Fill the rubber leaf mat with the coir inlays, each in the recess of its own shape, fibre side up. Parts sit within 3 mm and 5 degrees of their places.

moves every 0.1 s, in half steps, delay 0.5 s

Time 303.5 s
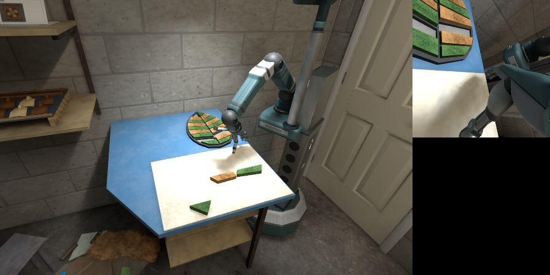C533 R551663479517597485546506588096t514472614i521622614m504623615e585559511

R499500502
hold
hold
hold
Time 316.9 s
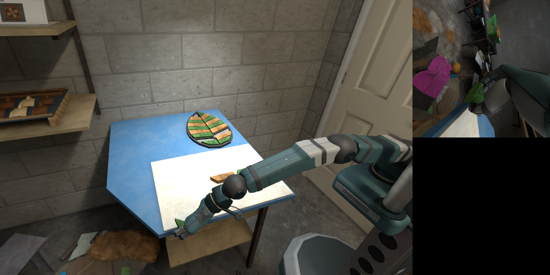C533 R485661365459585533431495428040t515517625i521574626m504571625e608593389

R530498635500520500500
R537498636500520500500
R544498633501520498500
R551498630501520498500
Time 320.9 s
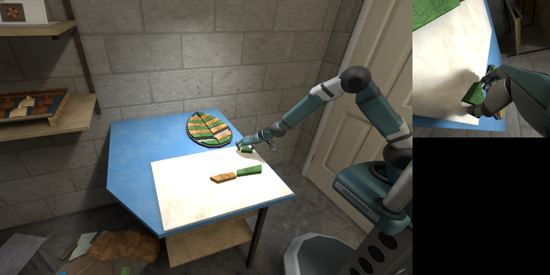C533 R559670490495587550400494499054t515512625i522581625m504581625e637554439

R502488501
R500496500
hold
hold
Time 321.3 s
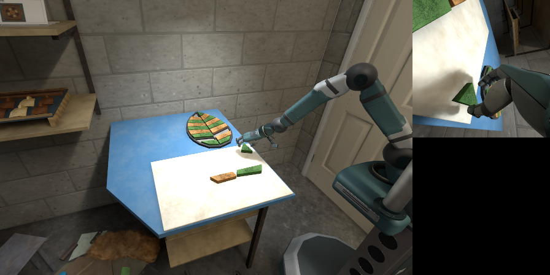C533 R559663490494586550400494499053t515513625i522581625m504581625e640551437

B502500500
B510500500
B521500500
B533500500
B543500499
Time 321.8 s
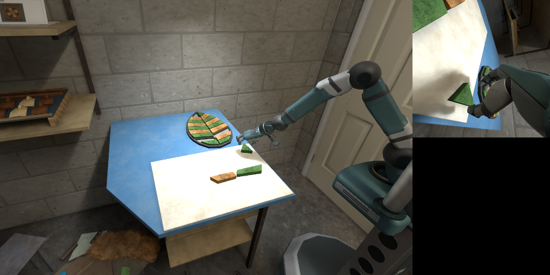C533 R559661490495587550400494499053t515513625i522581625m504581625e641550436

B552500499
B559500499
B564500500
B568500500
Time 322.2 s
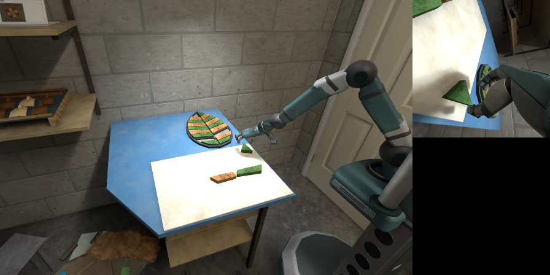C533 R557661497495586550400494499053t515513625i522581625m504581625e639550444

B569500500
B569500499
B566500499
B562500499
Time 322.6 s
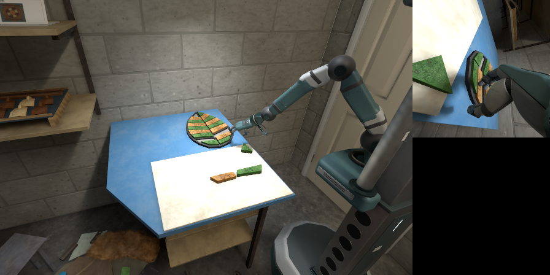C533 R551661517495586550400494500053t515513625i522581625m504581625e633550460

B556500500
B548500500
B539500500
B528500500
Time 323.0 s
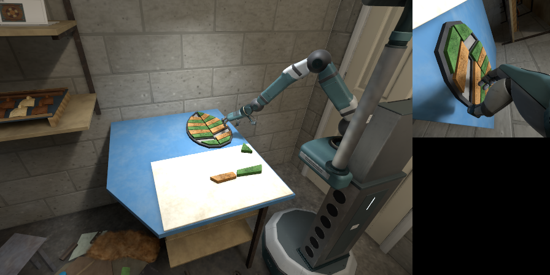C533 R541661544495587550400494500053t515513625i522581625m504581625e624550487

R501498498500500500500 B517500500
hold
hold
hold
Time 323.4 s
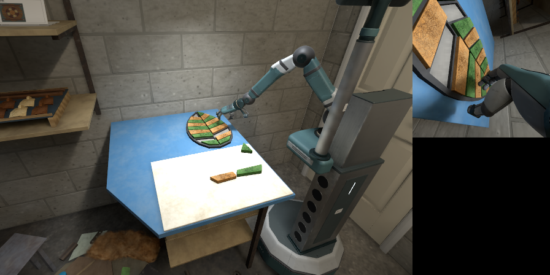C533 R534662568495587550400494500053t515513625i522581625m504581625e615550514

hold
hold
hold
R500498476497500501500t500498500i500502500m500502500
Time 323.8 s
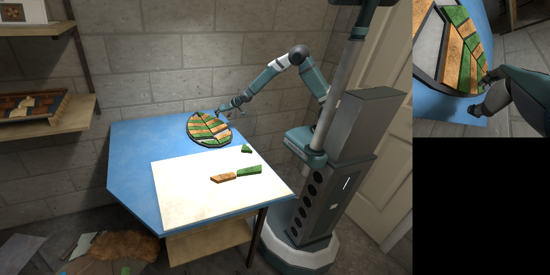C533 R532661571495587550400494500053t515513625i522581625m504581625e614550518

R499498448493498500500t500493500i500507500m500507500
R503496419487498501500
R506496397484496501500
R511496383483496500500
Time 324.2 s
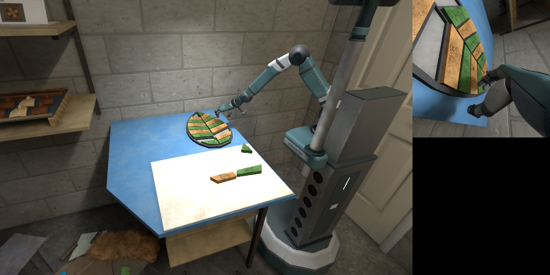C533 R532661571495587550400494500053t515513625i522581625m504581625e614550518

R517498378481496499500
R523498375480496498500
R531498375480496498500
R537498377481496496500
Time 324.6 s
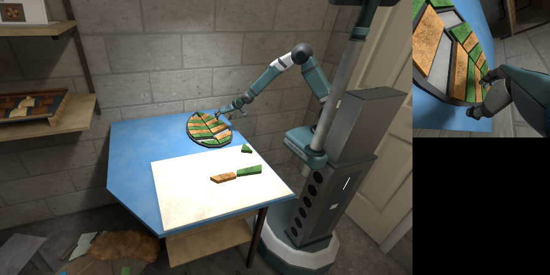C533 R533661556493590543400493499066t515506625i522587625m504587625e616546512

R543500379481496496500
R551500382480498494500
R557500386480498494500
R561502394482498495500
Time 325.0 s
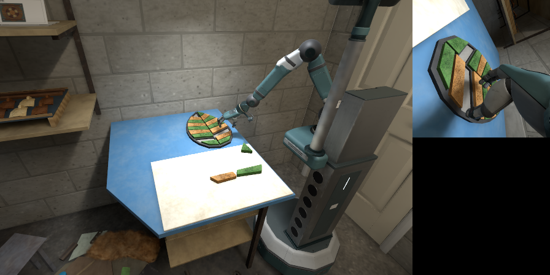C533 R538661531493595530400494497067t515506625i522588625m504588625e621541502

R561502406485498494500
R549502429487498494500
R534502451491498496500
R517502473
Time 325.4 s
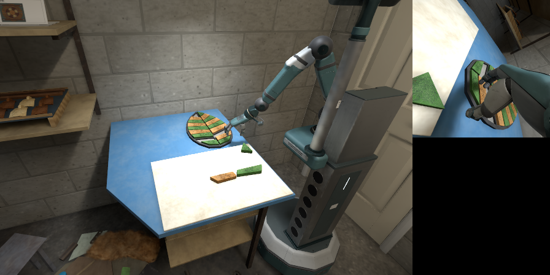C533 R547661509496598519400496495067t515506625i522588625m504588625e626537496

R506500487
R501500496498500499500
hold
hold
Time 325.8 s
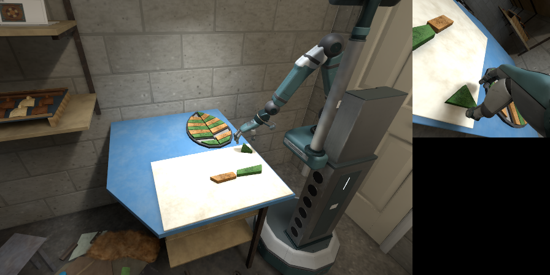C533 R559661492499600509400499494067t515506625i522588625m504588625e635534490

R500508500
R500518500
R500528500
R500532500
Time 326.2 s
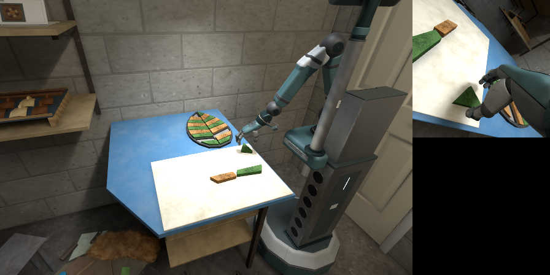C533 R560661490499600508400500494067t515506625i522588625m504588625e635534490

R501528498501498498500
R501518498
R502508501
R502504501
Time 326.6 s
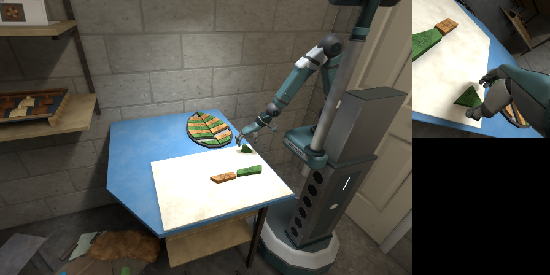C533 R560665490499600508400500494067t515506625i522588625m504588625e632535490

hold
Rt500505500i500494500m500494500
Rt500511500i500488500m500488500
Rt500511500i500488500m500488500
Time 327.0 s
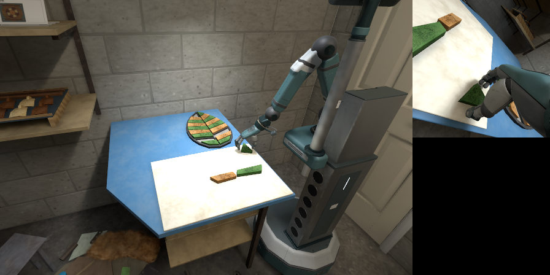C533 R560669490500600508400501493067t515506625i522588625m504588625e627537490

Rt500510500i500488500m500488500
Rt500505500i500491500m500488500
Rt500501500i499499500m500501500
Rt501506499i499497499m500504499
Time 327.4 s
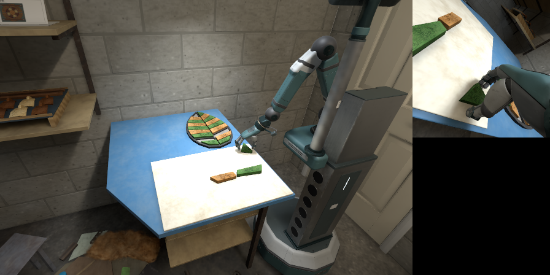C533 R560669490500600508400501493056t515510625i522582625m504582625e627537490

Rt501511498i499496499m500503499
Rt501509499i500494499
Rt501511499i500490499m500496500
Rt501510499
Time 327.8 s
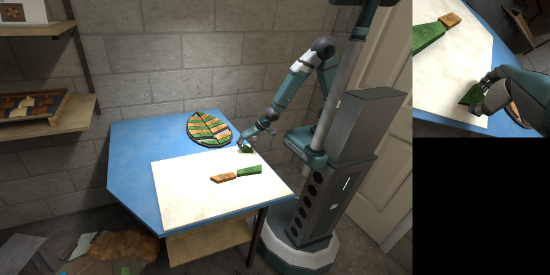C533 R560669490500600508400501493043t515514625i522575626m504570626e627537490

Ri500489498
hold
R500496500
R500480500
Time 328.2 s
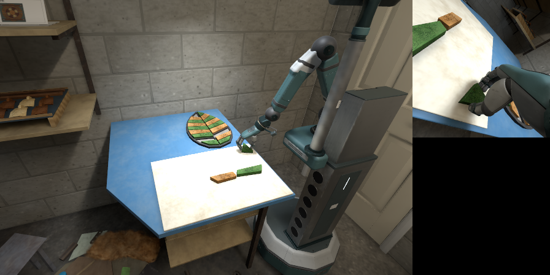C533 R560669490500600508400501493042t515517624i521576626m504573625e627537490

R497464501
R484456506500502500500
R465458512499502497500
R438470523501504496500
